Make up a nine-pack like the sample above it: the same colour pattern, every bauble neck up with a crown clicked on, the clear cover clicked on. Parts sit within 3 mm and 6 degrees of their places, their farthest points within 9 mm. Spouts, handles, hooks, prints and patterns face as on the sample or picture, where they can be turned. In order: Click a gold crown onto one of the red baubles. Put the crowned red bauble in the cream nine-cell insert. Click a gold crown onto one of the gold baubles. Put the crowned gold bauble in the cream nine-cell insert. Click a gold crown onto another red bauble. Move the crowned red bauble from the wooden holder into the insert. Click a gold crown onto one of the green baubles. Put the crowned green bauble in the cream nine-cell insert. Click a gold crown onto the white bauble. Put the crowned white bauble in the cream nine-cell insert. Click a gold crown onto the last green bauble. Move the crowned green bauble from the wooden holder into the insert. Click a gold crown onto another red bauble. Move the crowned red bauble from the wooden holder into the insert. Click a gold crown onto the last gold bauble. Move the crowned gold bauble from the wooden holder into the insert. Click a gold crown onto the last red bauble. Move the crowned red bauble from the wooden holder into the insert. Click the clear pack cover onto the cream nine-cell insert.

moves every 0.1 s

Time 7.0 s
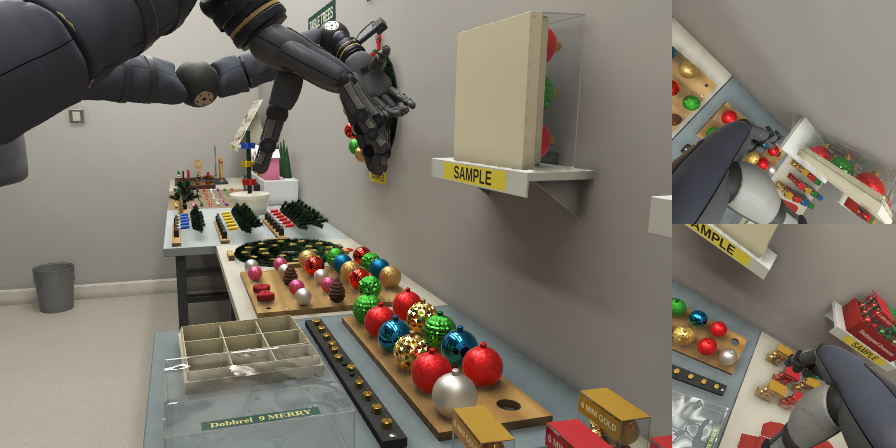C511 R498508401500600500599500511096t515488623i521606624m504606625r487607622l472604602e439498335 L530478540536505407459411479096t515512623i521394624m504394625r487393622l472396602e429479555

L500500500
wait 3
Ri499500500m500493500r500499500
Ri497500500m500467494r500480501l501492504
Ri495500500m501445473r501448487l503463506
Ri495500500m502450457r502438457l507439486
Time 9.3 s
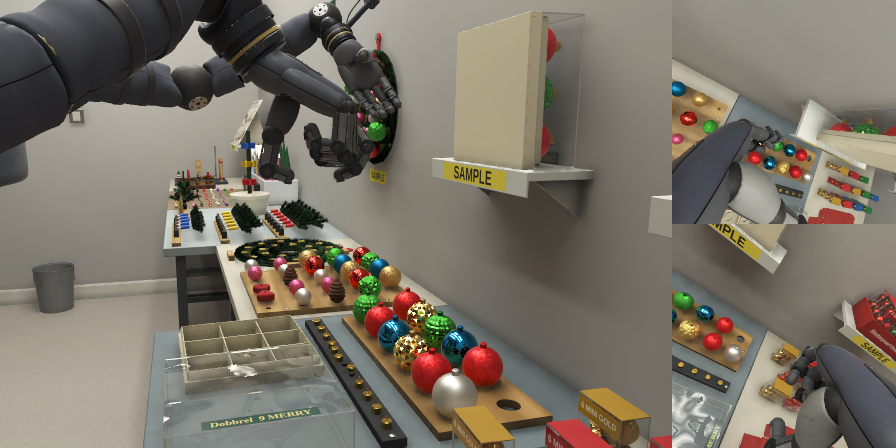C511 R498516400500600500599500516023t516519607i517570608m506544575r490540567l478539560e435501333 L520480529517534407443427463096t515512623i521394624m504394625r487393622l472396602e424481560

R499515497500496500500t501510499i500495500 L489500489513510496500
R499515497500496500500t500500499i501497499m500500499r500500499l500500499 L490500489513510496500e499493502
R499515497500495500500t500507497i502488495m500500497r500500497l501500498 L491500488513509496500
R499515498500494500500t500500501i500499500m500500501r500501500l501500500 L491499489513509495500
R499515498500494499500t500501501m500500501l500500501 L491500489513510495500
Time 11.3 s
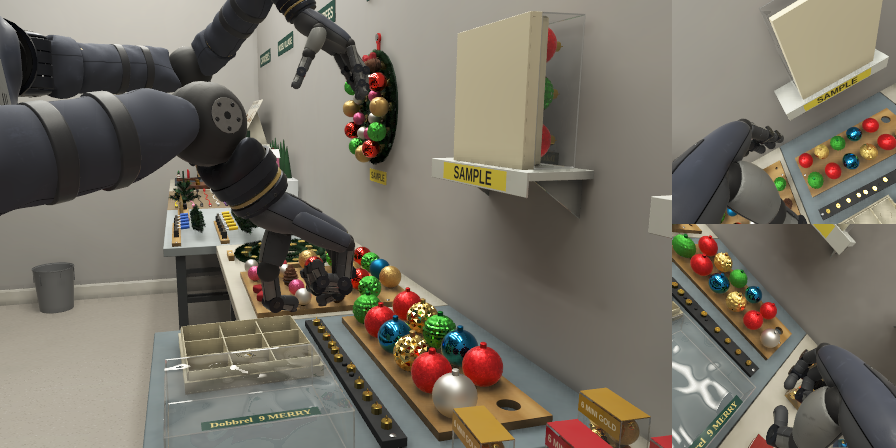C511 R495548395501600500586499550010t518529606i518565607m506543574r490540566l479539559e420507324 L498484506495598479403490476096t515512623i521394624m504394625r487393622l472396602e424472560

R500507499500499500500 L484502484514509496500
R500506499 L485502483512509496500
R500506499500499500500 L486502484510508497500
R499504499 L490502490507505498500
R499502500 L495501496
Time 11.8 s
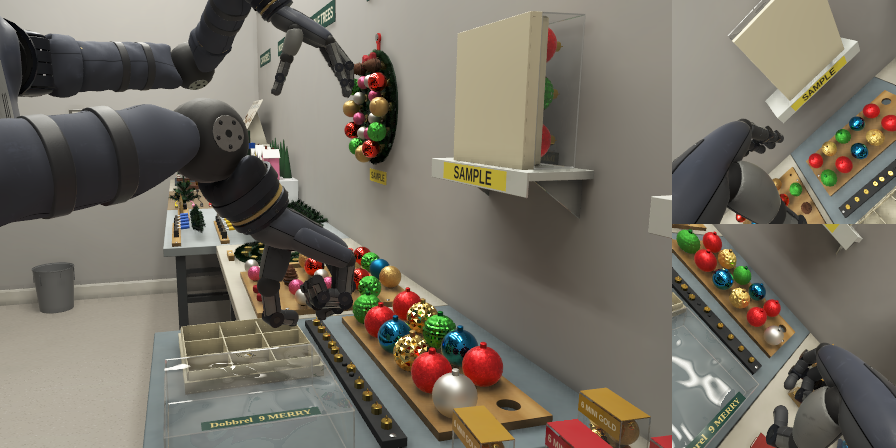C511 R495551394500600500586500552010t518529606i518565607m506543574r490540566l479539559e419508324 L491485499500600500401500489096t515512623i521394624m504394625r487393622l472396602e426470558

hold
hold
hold
B500500504
B500500513
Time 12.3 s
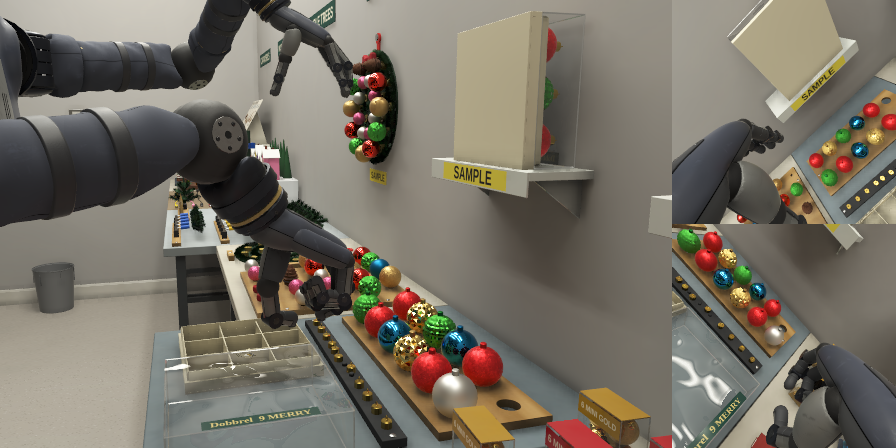C511 R495551395500600500586500552010t518529606i518565607m506543574r490540566l479539559e419508324 L490485499500600500401500489096t515512623i521394624m504394625r487393622l472396602e425470559

B500500526
R500499502 B500500539
L499500503 B500500550
B500500560
R500500501 B500500567
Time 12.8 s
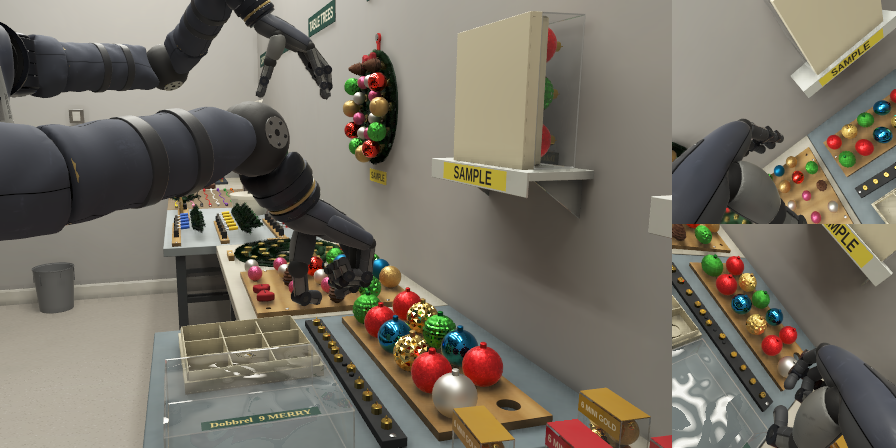C511 R501551417500600500577500564010t518529606i518565607m506543574r490540566l479539559e437508335 L480485519500600500403500474096t515512623i521394624m504394625r487393622l472396602e407470568

R500500501500499500500 L499500501 B500500573
B500500576
B500500577
B500500575
B500500572
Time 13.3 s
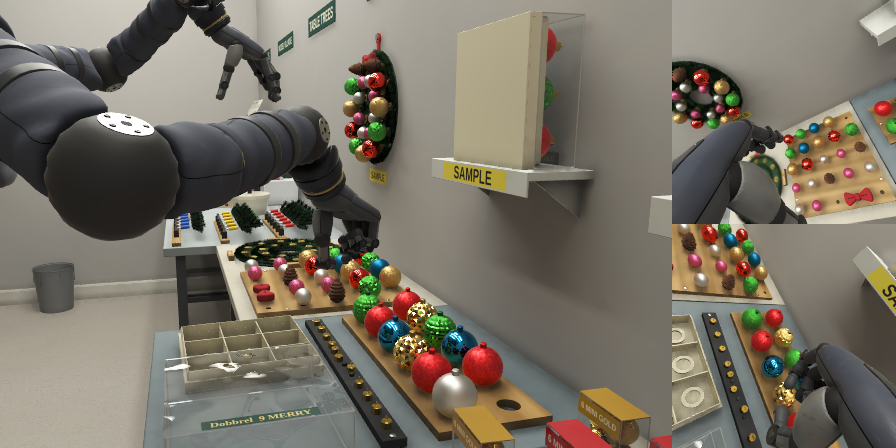C511 R503551458500600500555500583010t518529606i518565607m506543574r490540566l479539559e464508362 L454485551500600500414500448096t515512623i521394624m504394625r487393622l472396602e370470577

B499500566
B499500559
B500500549
B500500538
R501500499 L502500499 B500500525
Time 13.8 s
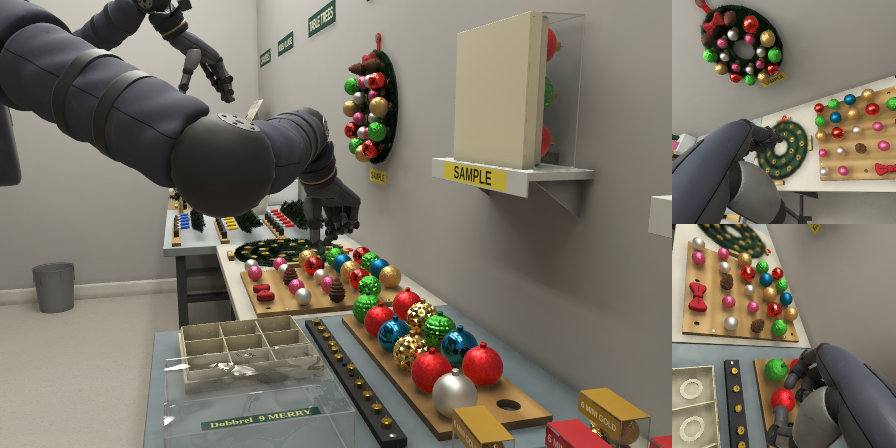C511 R496551488500600500537500593010t518529606i518565607m506543574r490540566l479539559e478508385 L429485569500600500427500432096t515512623i521394624m504394625r487393622l472396602e342470577

B500500512
R501500497500501500500 L502499498
hold
hold
hold
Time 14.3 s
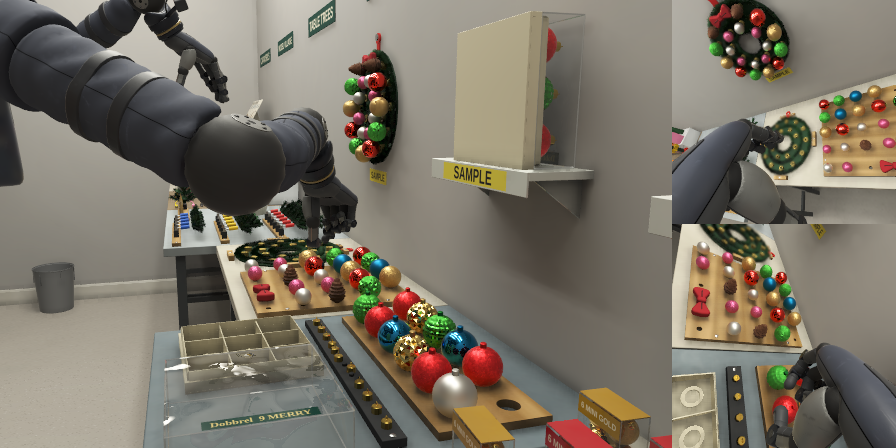C511 R495551490500600500536500593010t518529606i518565607m506543574r490540566l479539559e479508388 L427485570500600500428500430096t515512623i521394624m504394625r487393622l472396602e339470577

hold
R501508500
R502518500
R503530500
R504538499
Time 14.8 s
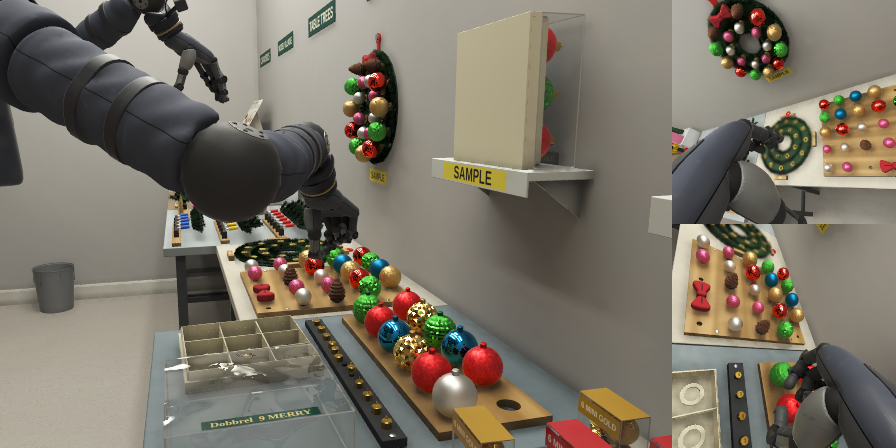C511 R496558490500600500536500593010t518529606i518565607m506543574r490540566l478539559e478511388 L427485570500600500428500430096t515512623i521394624m504394625r487393622l472396602e340470577

R503544500
R503546500500501500500
R501545500
R501540499
R500530499
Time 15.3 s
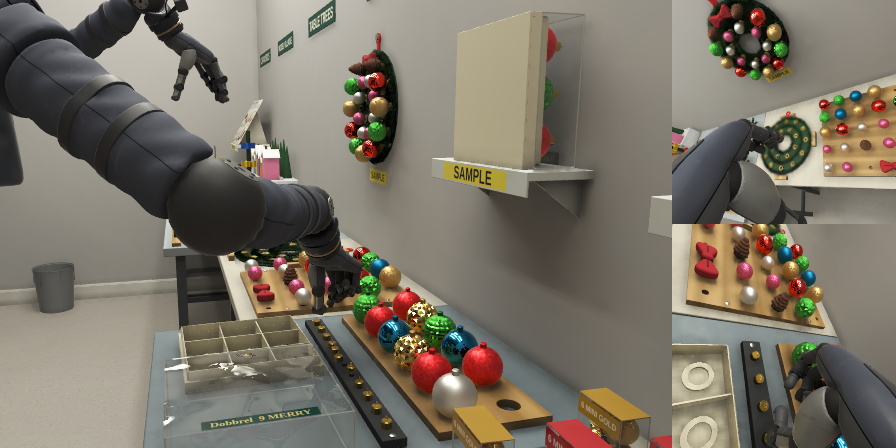C511 R497580490500600500536500593010t518529606i518565607m506543574r490540566l479539559e473519390 L427485570500600500428500430096t515512623i521394624m504394625r487393622l472396602e340470577

R499520500
R500509500
R500503500
hold
hold
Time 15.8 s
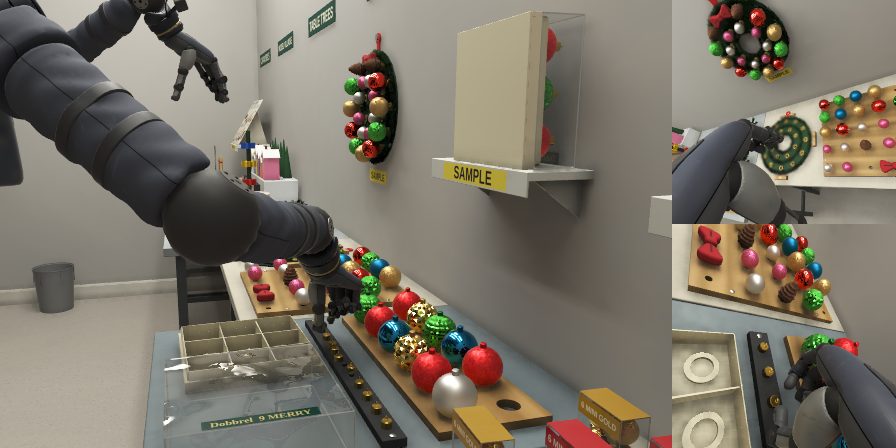C511 R498587490500600500536500593010t518529606i518565607m506543574r490540566l479539559e472522391 L427485570500600500428500430096t515512623i521394624m504394625r487393622l472396602e339470577

R500506500500501500500
R500513501500502500500
R499515501500502500500
R500512500
R500506500
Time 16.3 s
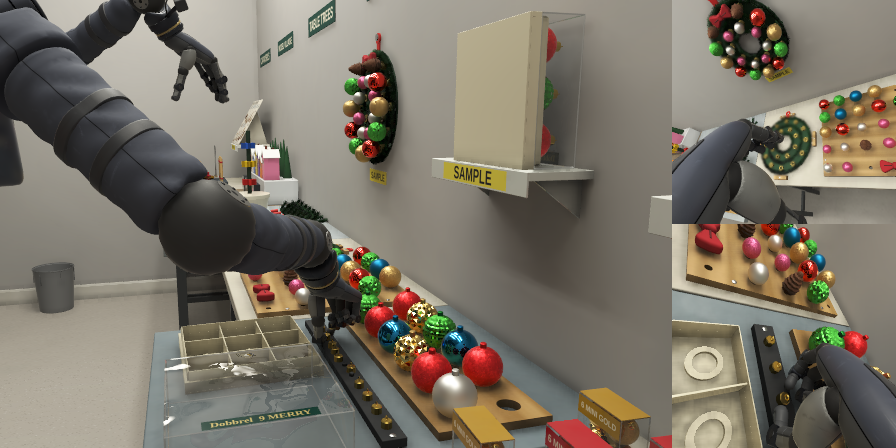C511 R498593490500600500539500592010t518529606i518565607m506543574r490540566l479539559e471524392 L427485570500600500428500430096t515512623i521394624m504394625r487393622l472396602e339470577

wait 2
Rt500504500i500496500
Rt500505500
Ri501495500
Ri501495500
Ri501495500
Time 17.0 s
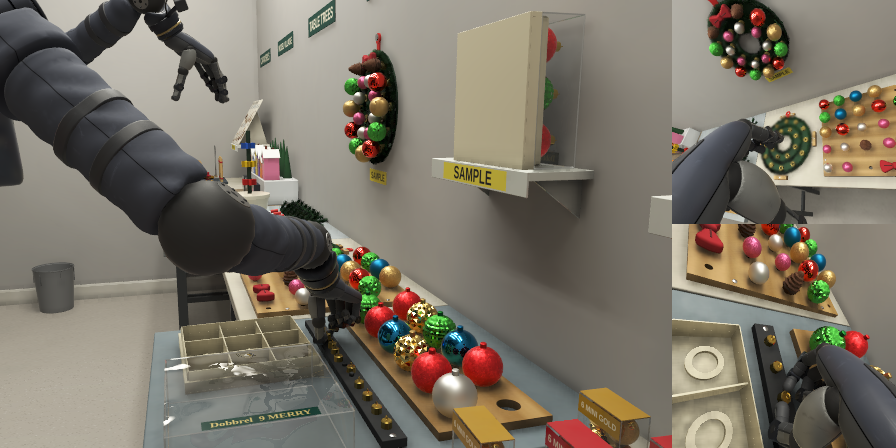C511 R497593490500600500539500592003t518533607i518560608m506543574r490540566l479539559e470524392 L427485570500600500428500430096t515512623i521394624m504394625r487393622l472396602e339470577

Rt500498499i500500499
R500499500t500500499i500500499m500500498r500500498l500500498
R500494500m500500497r500500497
R503487501t500502499i500497499m500500497l501500497
R513481503m500500497r500500497l501501498
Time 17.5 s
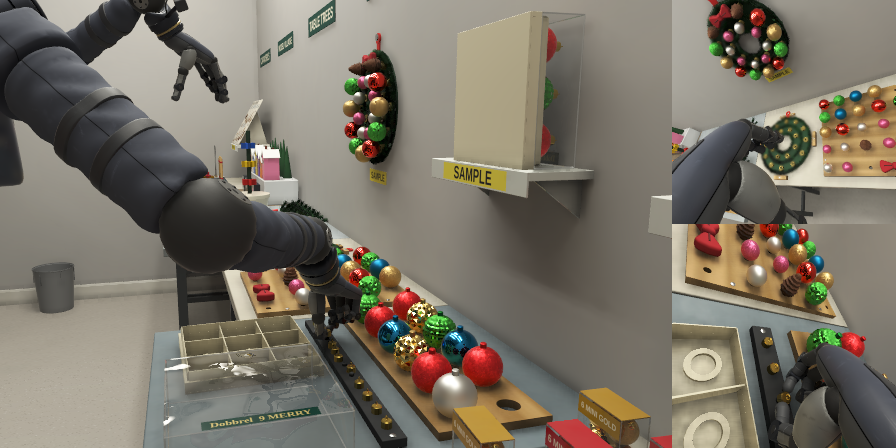C511 R498590490500600500539500592003t518533606i519559607m506543571r490540563l479539557e471523392 L427485570500600500428500430096t515512623i521394624m504394625r487393622l472396602e339470577

R524478505m500500497r500501498
R532477506t500501500i500498500l500501499
R537477507r500501499l500500499
R536478508
R532481507t500502500i501497499
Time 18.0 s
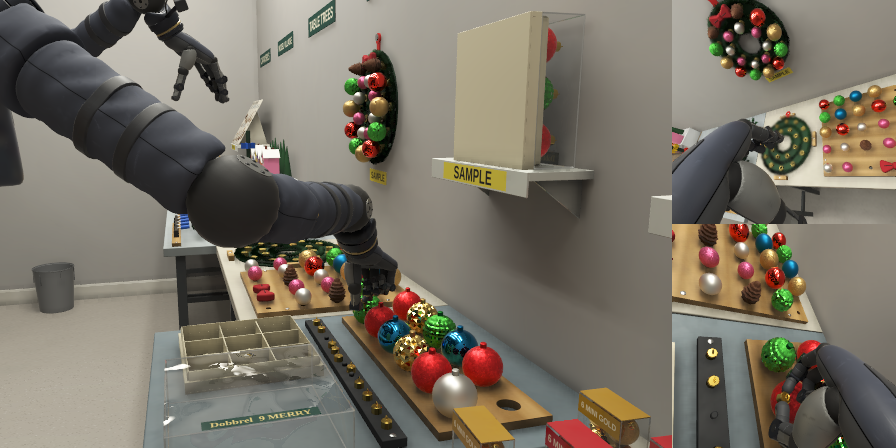C511 R514578494500600500539500592003t518533606i518559608m506543568r490541561l479540555e477518398 L427485570500600500428500430096t515512623i521394624m504394625r487393622l472396602e339470577

R522490505
R513498503
R506502501
hold
hold
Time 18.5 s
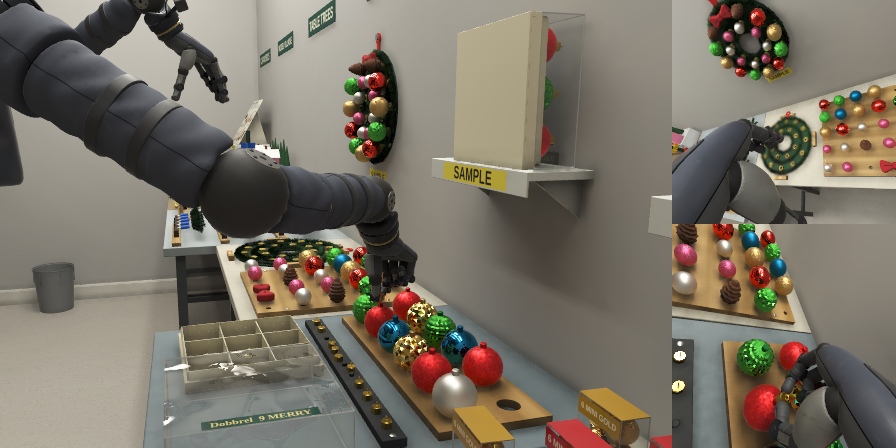C511 R521576496500600500539500592003t518533607i519558608m506543568r491541561l479540555e478517402 L427485570500600500428500430096t515512623i521394624m504394625r487393622l472396602e339470577

hold
R500504500
R501507500
R501508500
R500506500
hold
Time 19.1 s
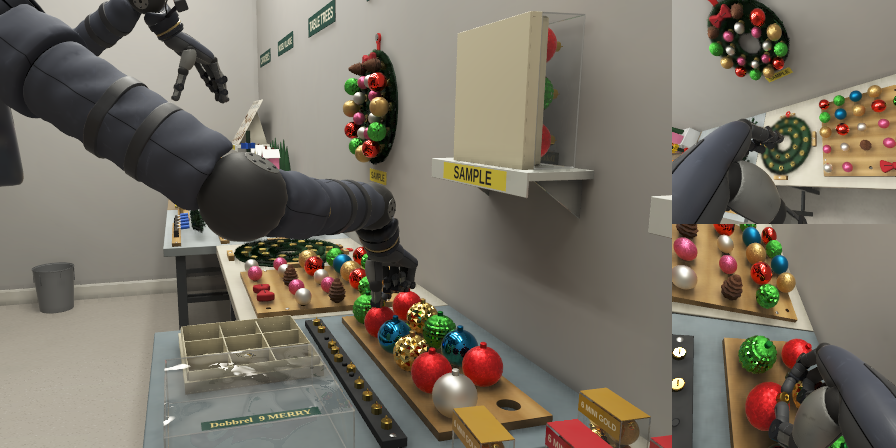C511 R522579496500600500539500592003t518533607i519558608m506543568r491541561l479540555e478518403 L427485570500600500428500430096t515512623i521394624m504394625r487393622l472396602e339470577

R500501500
hold
hold
Rt500502499i500498499
Rt500501500i500499500
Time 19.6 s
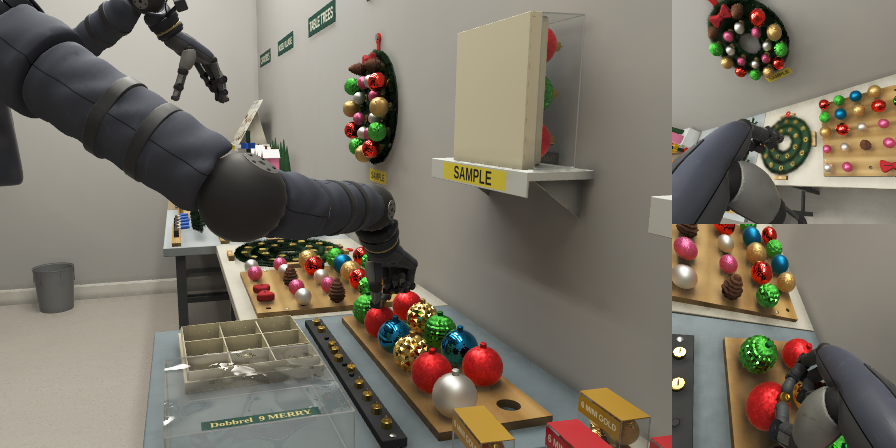C511 R522579496500600500539500592003t518533607i519558608m506543568r491541561l479540555e478518403 L427485570500600500428500430096t515512623i521394624m504394625r487393622l472396602e339470577

Rt500499500i500501500
Rt500497500i500502500
Rt500496501i500503500
Rt500497500
R500499500t500500499i499503500m500500502r500500502l500500502
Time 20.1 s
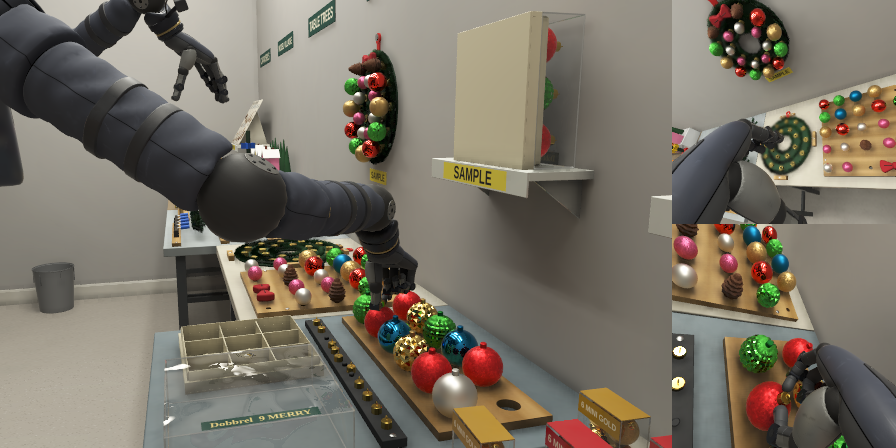C511 R522580496500600500539500592008t518529607i519561608m506543568r491541561l479540555e478518403 L427485570500600500428500430096t515512623i521394624m504394625r487393622l472396602e339470577

R500494500m500500504
R500489499t500501500m500500504
R500487499t500501500m500500503r499500502l500500502
R500489499500502500500m500500502
R500494499500512500500r500500502
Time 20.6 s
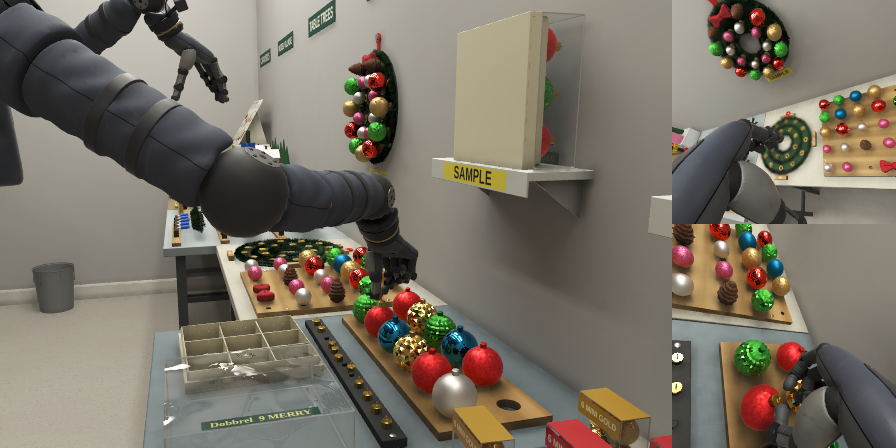C511 R522575495500600500540500592008t518531606i518563608m506543573r490541564l478540558e478517402 L427485570500600500428500430096t515512623i521394624m504394625r487393622l472396602e339470577

R499498500500524500500
R499500500500531500500r500499501l500499501e496507503
R500500501500534500500r500499501
R500500500500533500500m500500501
R500500500500529500500
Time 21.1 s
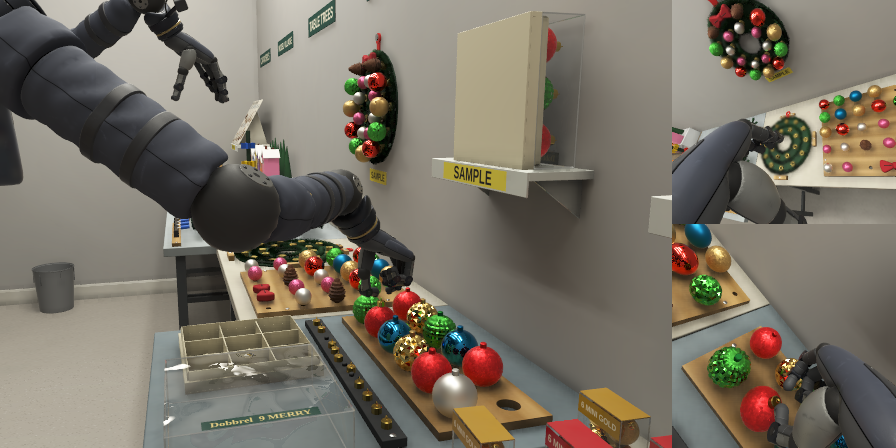C511 R522574495500600500584500554007t518531606i518563608m506543574r490540566l478539559e476521404 L427485570500600500428500430096t515512623i521394624m504394625r487393622l472396602e339470577

R500499500500518500500l501500500
hold
hold
hold
Rt500505500i501495500
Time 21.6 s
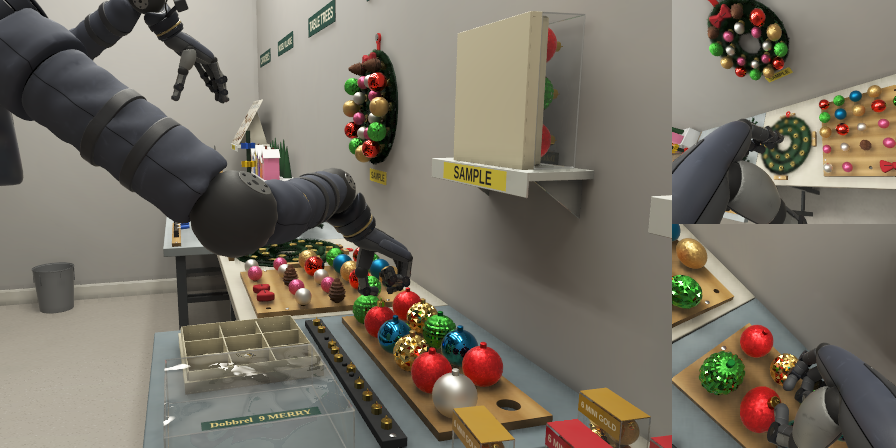C511 R522574495500600500589500545007t518531606i518563608m506543574r490540566l479539559e475523407 L427485570500600500428500430096t515512623i521394624m504394625r487393622l472396602e339470577

hold
Ri501495500
Ri500495500
Rt500501500i500495500
Rt500501500i500495499
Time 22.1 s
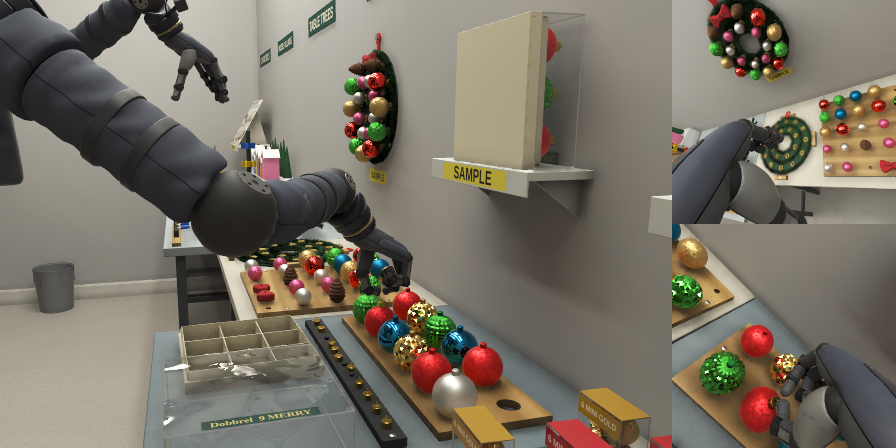C511 R522574495500600500589500545000t518536606i519555608m506543574r490540566l479539559e475523407 L427485570500600500428500430096t515512623i521394624m504394625r487393622l472396602e339470577

Rt500502500i501495499
Rt500503500
R500503500t500504500i500498500
R500507500t500504500
R500510500t500504500
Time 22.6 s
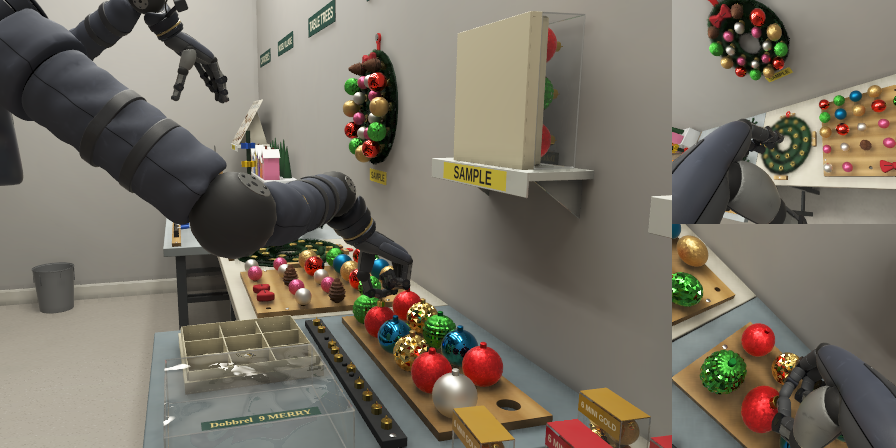C511 R522576495500600500589500545000t517540606i519552608m506543574r490540566l479539559e474523407 L427485570500600500428500430096t515512623i521394624m504394625r487393622l472396602e339470577

R500511500t500501499i500498499m500500499
R500515499t501502498i501495497m500500498r500500498l500500498
R500519499t501506497i502491495m500500497r500500497
R500520499t501504500i501494498m500500497r500500497l501500497
Rt501502502i501496499m500500497r500500497
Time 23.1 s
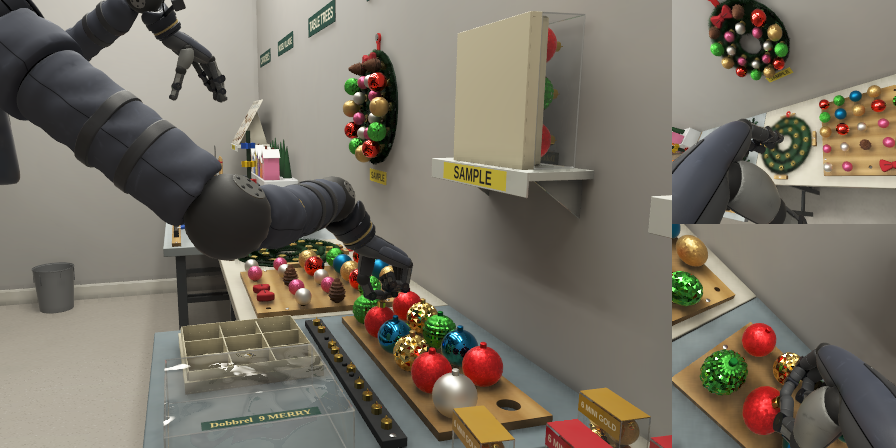C511 R522577496501600501589498545000t517541602i519551606m507543571r490540563l479539557e474524407 L426485569500600500428500430096t515512623i521394624m504394625r487393622l472396602e339470577

Rr500501498l500501498
hold
hold
R499509499t501501503i500497500l500500501
R499501499t501495504i499504501m500500502r500500502l500500502
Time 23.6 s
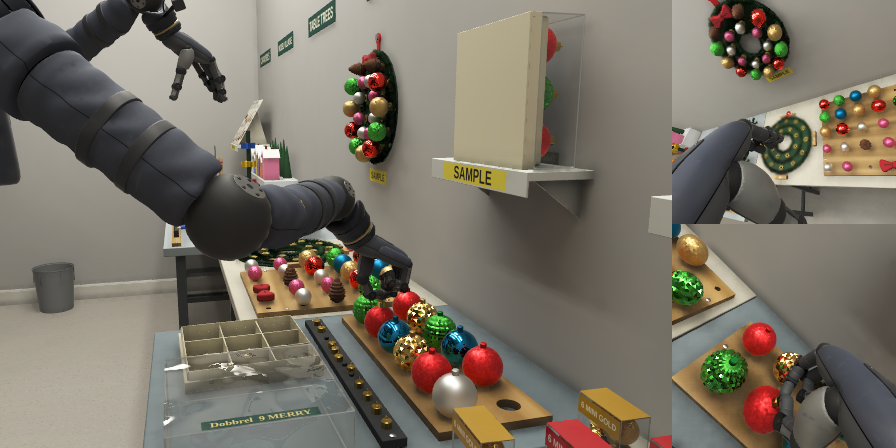C511 R522577495501600501589499545000t517541603i520552607m506543570r490541562l479540556e474524407 L426485570500600500428500430096t515512623i521394624m504394625r487393622l472396602e339470577

R500497500t500489504i498512501m500500504r500499503l500499504
R500494500t500487504i498514501m500500504r500499503
R499493499t500487504l500500502
R499495499t500491502r500500502
Rt500498500
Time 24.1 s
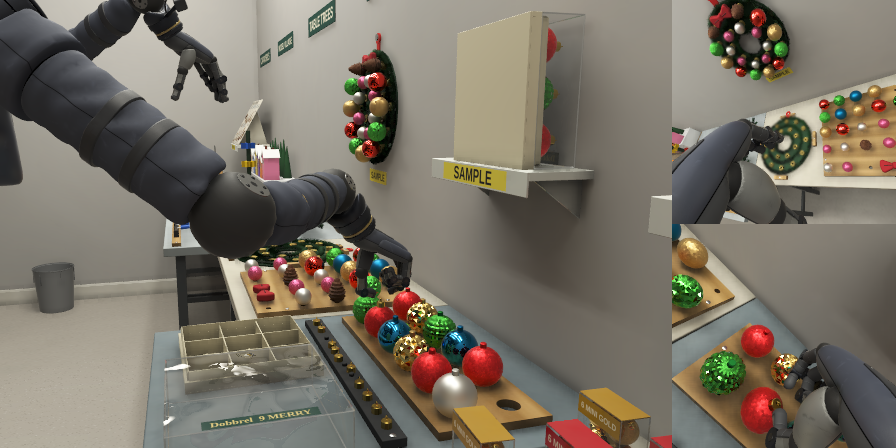C511 R521575495500600500589500546014t517525608i518566608m506543574r490540566l478539559e474524407 L427485570500600500428500430096t515512623i521394624m504394625r487393622l472396602e339470577

Rt500501499l501500500
Rt500502499
hold
Rt500501500
R499502500500494500500
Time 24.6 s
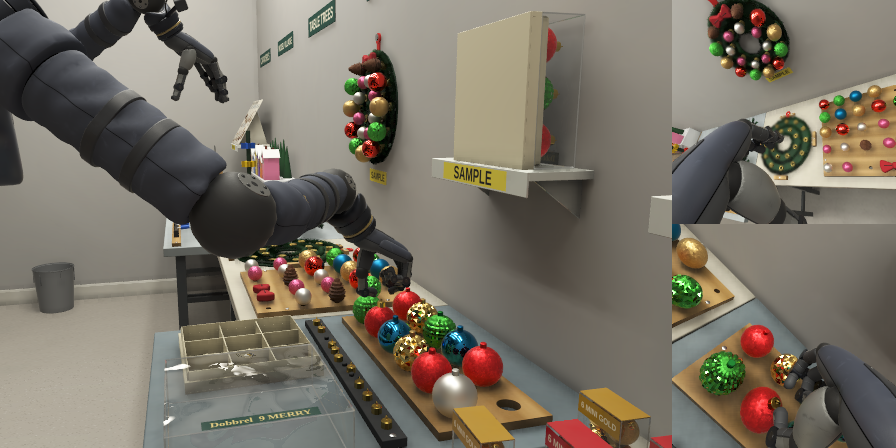C511 R522575495500600500589500545012t517527607i518566608m506543574r490540566l479539559e474523407 L427485570500600500428500430096t515512623i521394624m504394625r487393622l472396602e339470577

R498504499500489500500
R499507499500488500500
R499508500500489500500
R500509500
R500509499500498500500
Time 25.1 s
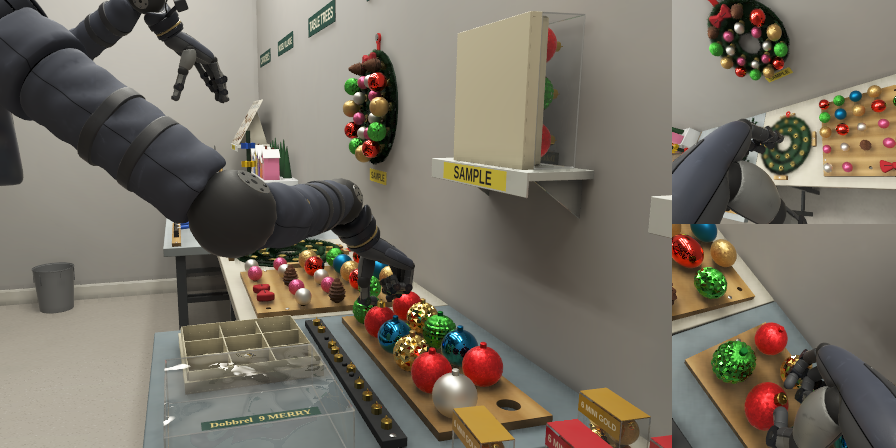C511 R521579495500600500580500561012t517528607i518566608m506543574r490540566l479539559e475523404 L427485570500600500428500430096t515512623i521394624m504394625r487393622l472396602e339470577

R499506500
hold
R500501500
hold
Rt500504500i500495500
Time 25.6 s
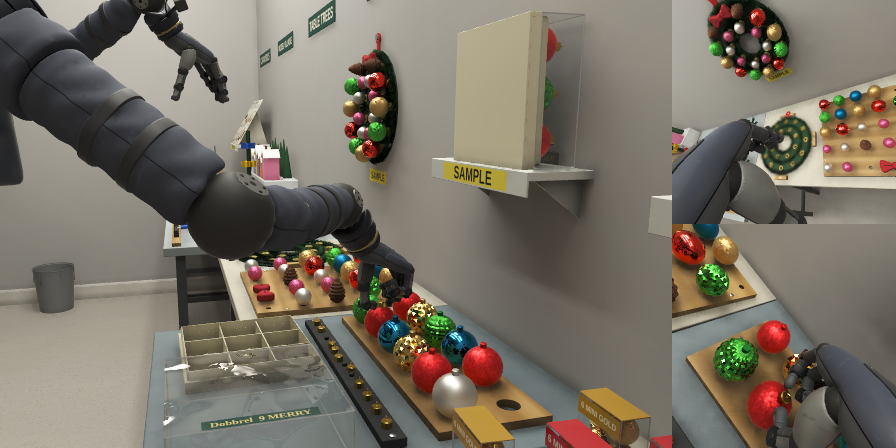C511 R521580495500600500579500561012t517528607i518566608m506543574r490540566l479539559e474523405 L427485570500600500428500430096t515512623i521394624m504394625r487393622l472396602e339470577

Rt500505500
Ri500495500
Ri501495500
Rt500502500i501495500
Ri501495500
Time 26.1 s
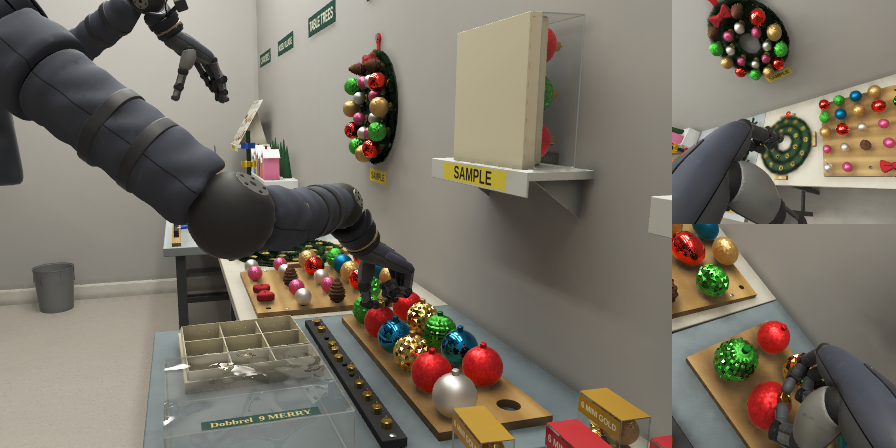C511 R521580495500600500579500561003t517533607i519558608m507543574r490540566l479539559e474523405 L427485570500600500428500430096t515512623i521394624m504394625r487393622l472396602e339470577

Rt500499499i500499499
Rt501501498i500499498m500500498r500501498l500500498
R499499500t501503498i500497498m500500497r500500497
R500492500m500500497l500500497e504495498
R498485500m500500497r500500497e505492496
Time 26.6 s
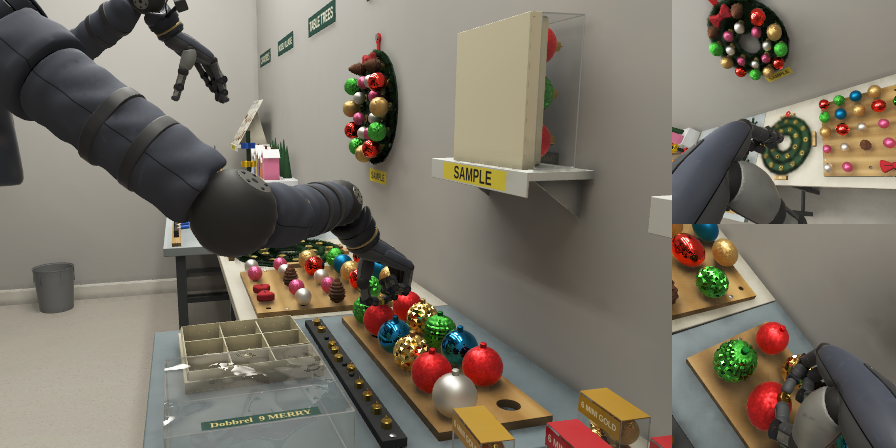C511 R521578495500600500579500561002t518533606i518558608m507543571r491540563l479539557e475522404 L427485570500600500428500430096t515512623i521394624m504394625r487393622l472396602e339470577

R487481499l500501498
R473481498501499500500m500500498
R460487496
R452493495501499499500
R448498495500499499500t499501499r499501499
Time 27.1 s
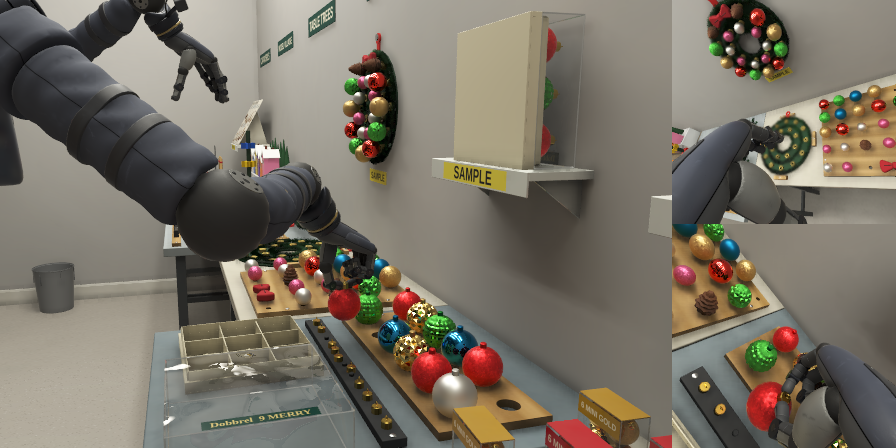C511 R505571493501600501579499562002t518533606i518558608m507543569r491540562l479540555e474522397 L427485570500600500428500430096t515512623i521394624m504394625r487393622l472396602e339470577

R447499495500499499500
R447500495501499500500
R448500495501498500500
R448500496e491510497
R447500496500498499500e490512500
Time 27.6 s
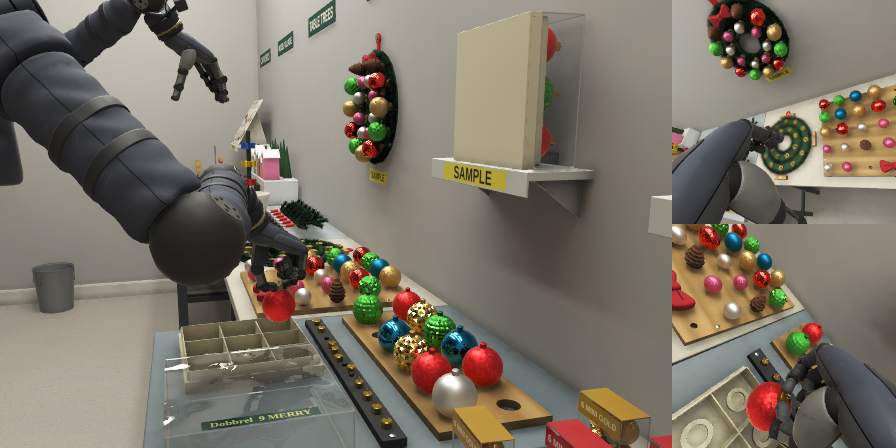C511 R477571490502600502577497563002t517533606i518558608m507543568r490541561l478541555e468527393 L427485570500600500428500430096t515512623i521394624m504394625r487393622l472396602e339470577

R448501495e487515502
R449501495500499499500e485517504
R450501496e484518506
R454501496500499500500
R465501497
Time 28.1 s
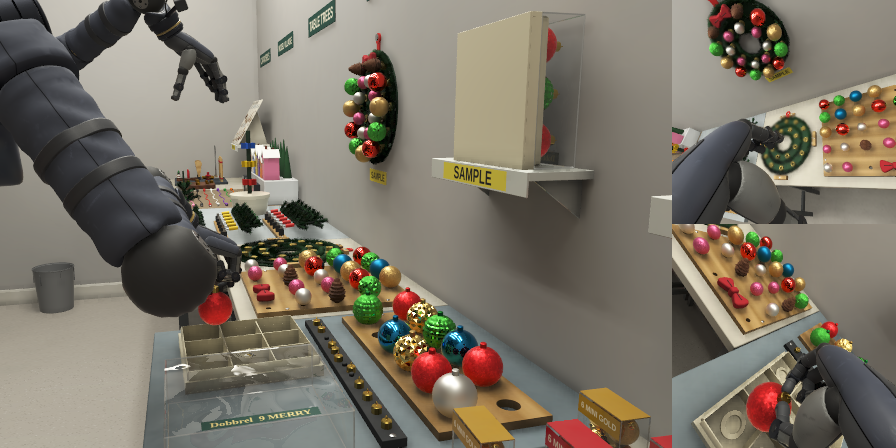C511 R448571487504600503576495565002t517533606i518558608m507543568r490541561l478541555e460536395 L427485570500600500428500430096t515512623i521394624m504394625r487393622l472396602e340470577

R477502498
R489502499500500500500
R497502500
hold
hold
hold
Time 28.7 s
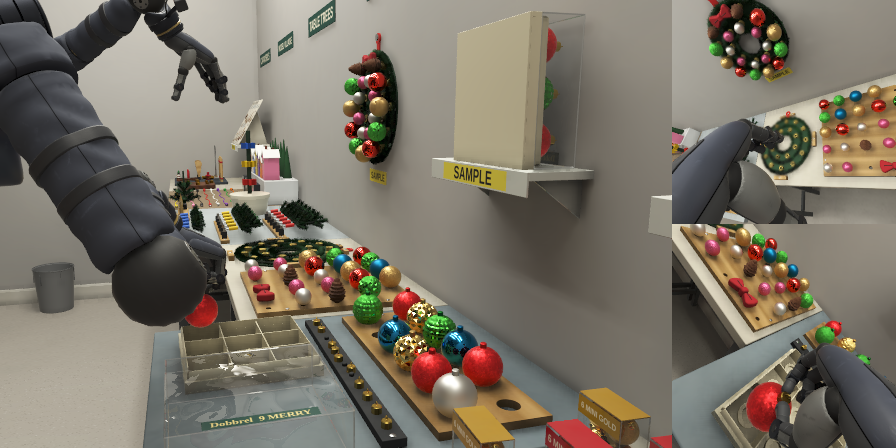C511 R444572487504600503576495565002t517533606i518558608m507543568r490541561l478541555e457539396 L427485570500600500428500430096t515512623i521394624m504394625r487393622l472396602e340470577

R500507500
R500515500500501499500
R500518499
R499516500
R500509500
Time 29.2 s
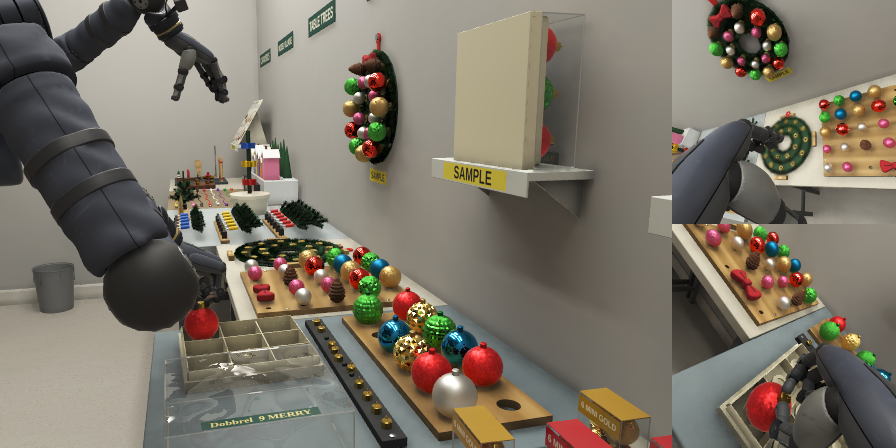C511 R444578487505600503576494564002t517533606i518558608m507543568r490541561l478541555e455540395 L427485570500600500428500430096t515512623i521394624m504394625r487393622l472396602e339470577

hold
hold
hold
R500501499
R500502499
R500503500
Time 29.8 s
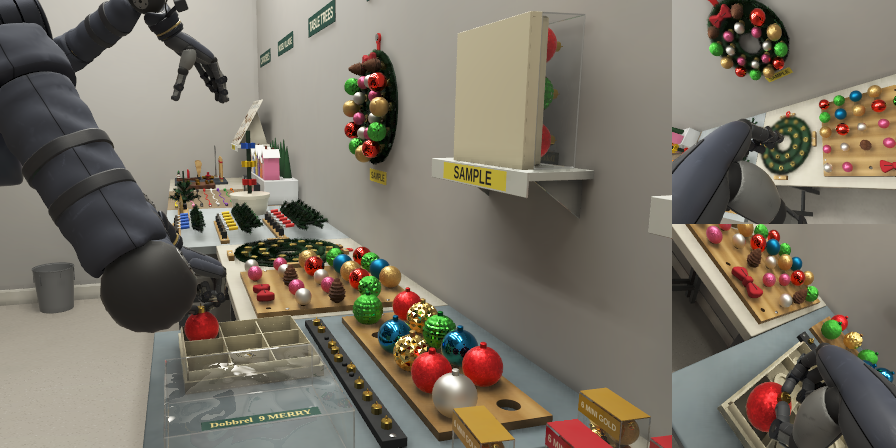C511 R444580487505600503576494564002t517533606i518558608m507543568r490541561l478541555e454540394 L427485570500600500428500430096t515512623i521394624m504394625r487393622l472396602e339470577

hold
R499501500
hold
R500500500
hold
Rt500501500
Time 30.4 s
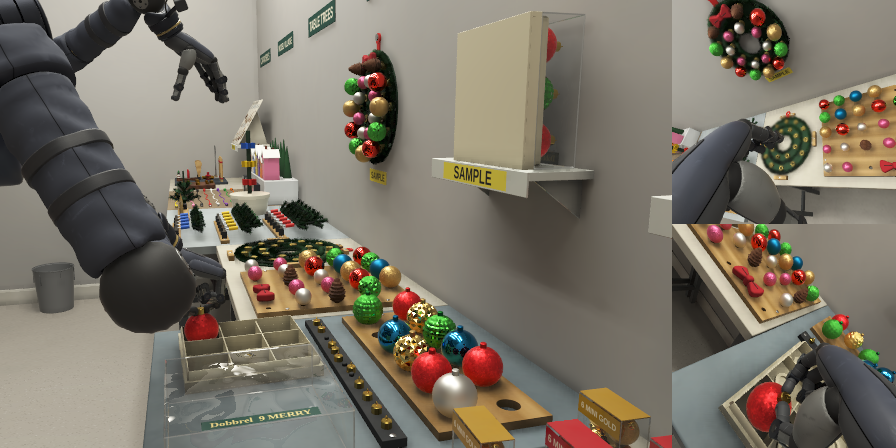C511 R444580487505600503576494564002t517533606i518558608m507543568r490541561l478541555e454540394 L427485570500600500428500430096t515512623i521394624m504394625r487393622l472396602e339470577

Rt500501500i500499500
Rt500499500i500501500
Rt500497500i500502500
Rt500496500i500503499
Rt500496500i500504500
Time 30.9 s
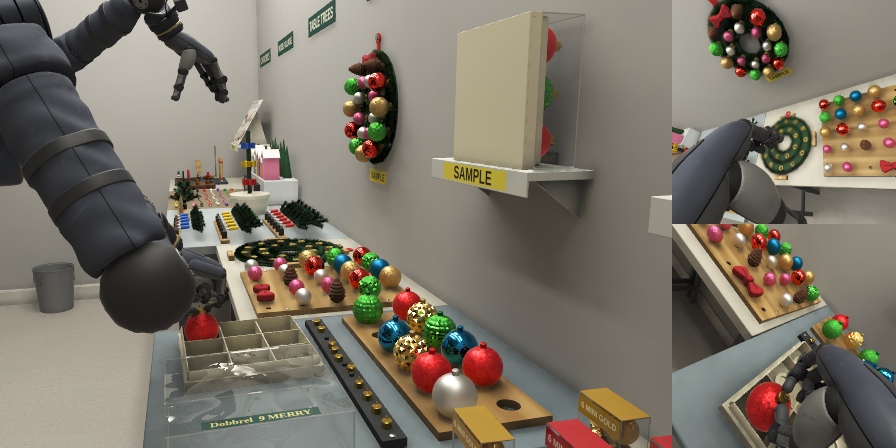C511 R444580487505600503576494564007t517530606i518561608m507543568r490541561l478541555e454540394 L427485570500600500428500430096t515512623i521394624m504394625r487393622l472396602e339470577

Rt500498500i499505500m500500503r500500502l500500502
Rm500500504r500499503
Rm500500504r500499503
Rm500500503r500500502l500500501
Rr500500502l500500501
Rr500500502
hold
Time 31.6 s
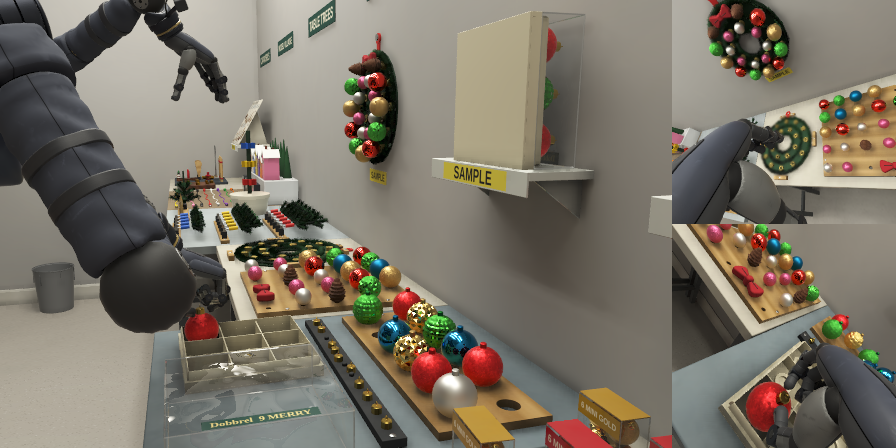C511 R444580487505600503576494564010t517529606i517565608m507543574r490540566l478540558e454540394 L427485570500600500428500430096t515512623i521394624m504394625r487393622l472396602e339470577

R500499500l501499501
R500491500
R503483499e507496503
R516484492l500499501e514487492
R532489484500501500500e519477479
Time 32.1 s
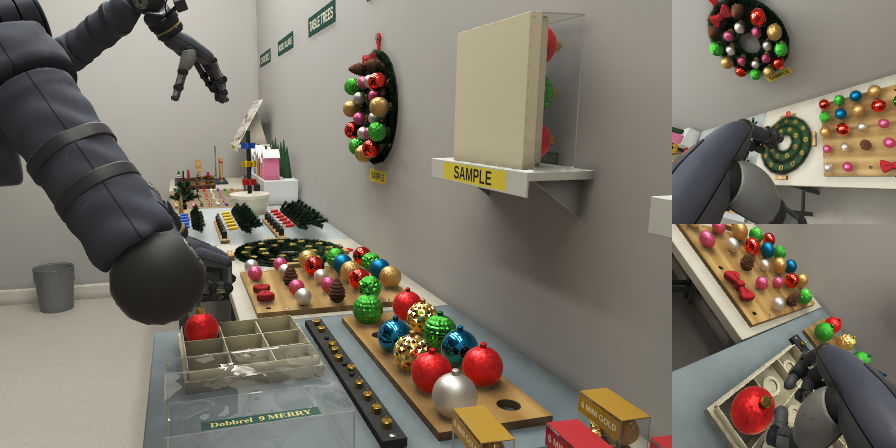C511 R449575485505600503576494564010t517529606i517565608m507543574r490540566l478539559e457538393 L427485570500600500428500430096t515512623i521394624m504394625r487393622l472396602e339470577

R543495479499501501500
R547498477
R548500476500500501500
R547500477500501501500
R547499477499501502500
